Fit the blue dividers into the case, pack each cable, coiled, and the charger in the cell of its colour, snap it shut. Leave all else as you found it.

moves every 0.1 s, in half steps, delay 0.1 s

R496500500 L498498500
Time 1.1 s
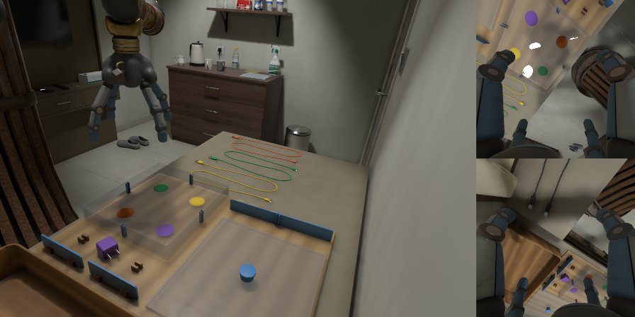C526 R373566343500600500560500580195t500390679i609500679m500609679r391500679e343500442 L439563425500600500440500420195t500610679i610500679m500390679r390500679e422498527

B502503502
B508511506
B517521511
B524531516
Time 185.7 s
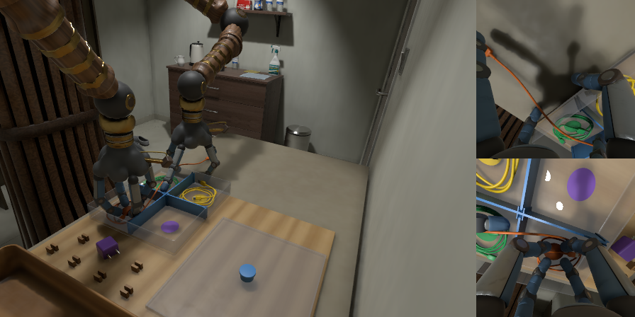C526 R439610399499600501422500437032t500475679i526500679m500526679r474500679e409463335 L472612451500600500591500458090t500555679i646500657m500445679r355500659e498500544

R498504500500572500500t500498500
R498502500498588500500i501501501
R498502500498602500500t500498501r499500500
R498502500500606500500
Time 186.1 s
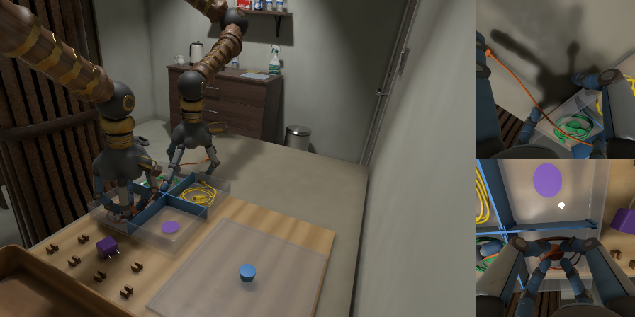C526 R439610399500600501400500491033t500474678i526499678m500526678r474500679e395475330 L472612451500600500591500458090t500555679i646500657m500445679r355500659e498500544

R498502502500608500500i502502501
R498504502498608500500
R498504502498608500500e420586509
R498502500500608500500
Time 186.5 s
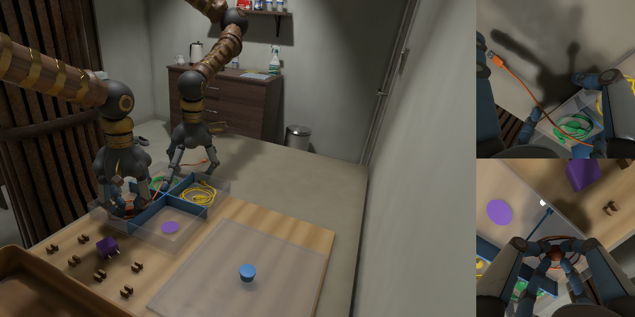C526 R439610399500600501424500565033t500474679i525500679m500526678r474500679e378492330 L472612451500600500591500458090t500555679i646500657m500445679r355500659e498500544

R498502500500608500500
R500504502500608500500t500498501
R498504502500608500500
R498502502498608500500i502501501
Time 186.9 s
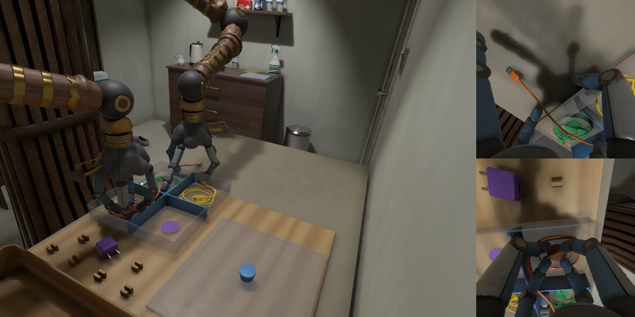C526 R439610399501600501495499600033t500474678i526500679m500526678r474500679e362509336 L472612451500600500591500458090t500555679i646500657m500445679r355500659e498500544

R498502502498608500500
R500504500500610500500i502501501
R500504500500608500500r498498501
R498504500500600500500i502501501r497498501
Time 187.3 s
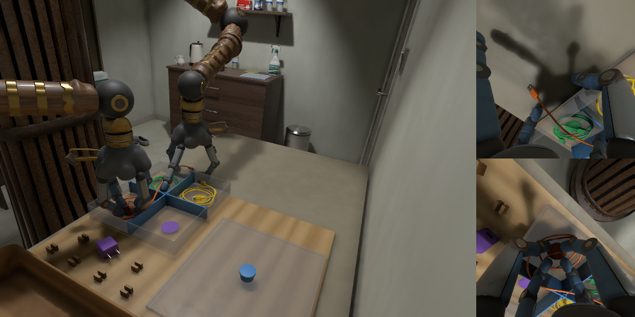C526 R439610399501600500568500573033t500473679i526500679m500526678r475501678e349525348 L472612451500600500591500458090t500555679i646500657m500445679r355500659e498500544

R498502500500592500500e467554561
R500502502500592500500
R500504502498600500500t500499501i502501501r499499501
R498504502498606500500
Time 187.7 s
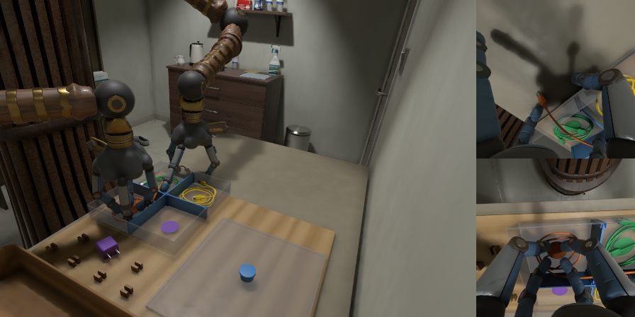C526 R439610399500600500599500511033t500473679i526500679m500526678r473500679e341537363 L472612451500600500591500458090t500555679i646500657m500445679r355500659e498500544

R498502502498608500500
R498502502498608500500
R500504500500608500500
R500504500500608500500
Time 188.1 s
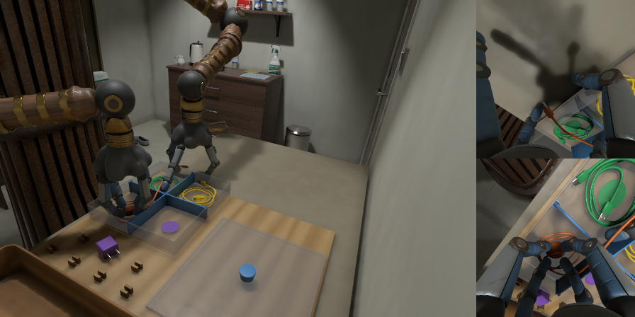C526 R439610399500600500577500436032t500473679i527500679m500525678r474500679e336548383 L472612451500600500591500458090t500555679i646500657m500445679r355500659e498500544

R498504502498608502500m500501501
R498502502498608502500r499498500e503526581
R498502500498610500500
R498502498498606500500
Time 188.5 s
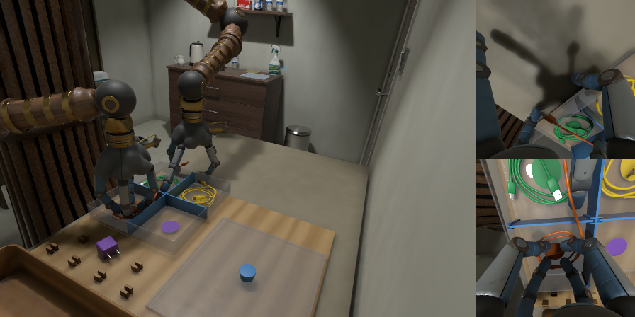C526 R439610400499600501507501400033t500473679i527498679m501526679r473500679e336553399 L472612451500600500591500459090t500555679i646500657m500445679r355500659e498500544

R496502496498600502500i502505501 Lr497499497
R498502498500596502500i501503500r500499500
R498502496500596500500r501500500 Lr498500498
R498502498498596500500t500500499
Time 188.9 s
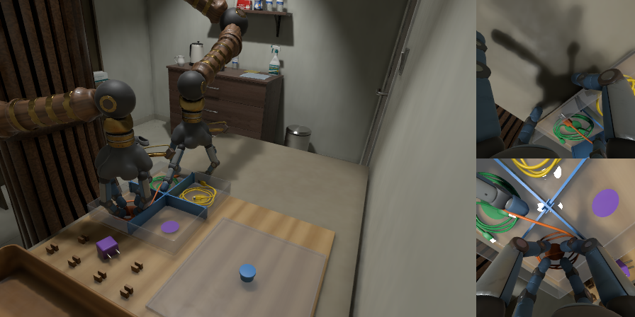C526 R439610400500600501438501422033t500473679i526501679m500526679r473499679e336555404 L472612451500600500591500458090t500555679i646500657m500445679r355500659e498500544

R496502498498594502500r500501500
R496502500500594502500m499501500
R498502500500556500500e501498488
R498502500500490500500i502500501
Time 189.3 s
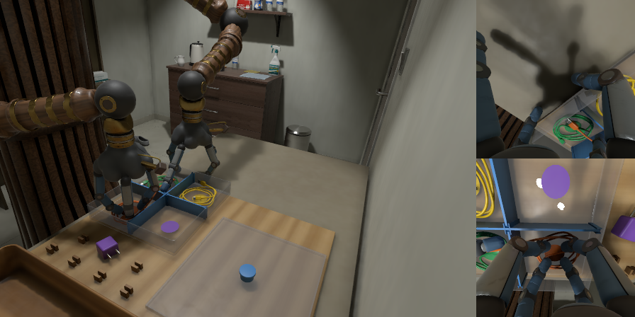C526 R439610399500600501403500477033t500473678i526501679m500526679r474501679e336554403 L472612451500600500591500458090t500555679i646500657m500445679r356500659e498500544

R496500500500444500500
R496496500500428500500 Lr497500497
R498486500500436500500i501498501
R498470502500454498500i500498500e507488455
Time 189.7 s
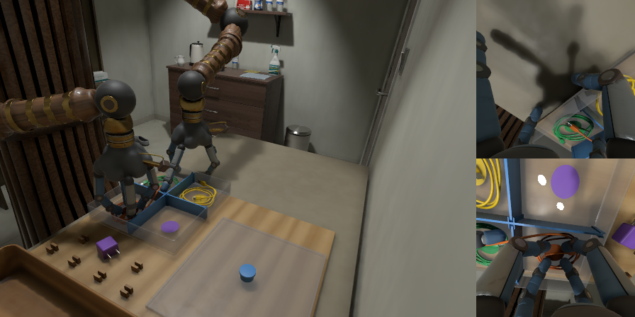C526 R439610399499600500419499442034t500473678i528502679m500526679r474500679e336552396 L472612451500600500591500458090t500555679i646500657m500445679r356500659e498500544

R496456502500470498500i499499499e508484445
R498448500500480500500e515484455
R500452500502482500500
R498462500502482500500
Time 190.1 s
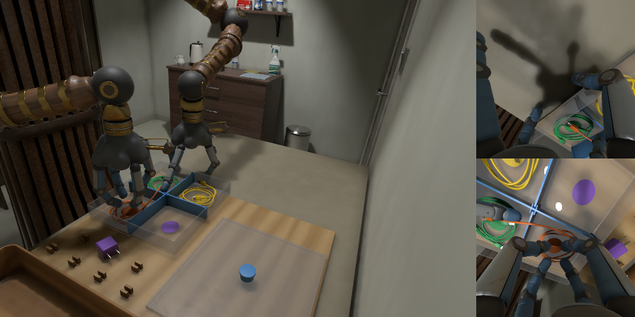C526 R439600399500600500434500425034t500473678i527500679m500526679r474500679e338549386 L472611451500600500591500458090t500555679i646500657m500445679r356500660e498500544

R498476502500486500500
R498490502
hold
hold
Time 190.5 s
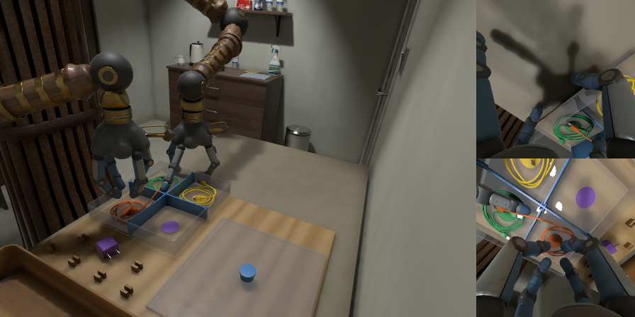C526 R439596399500600500440500420034t500473678i527500678m500526679r474500679e338549385 L472612451500600500591500458090t500555679i646500657m500445679r356500660e498500544

hold
R498502502500456500500
R498502502500410500500
R498502500500394500500
R500502500500392500500
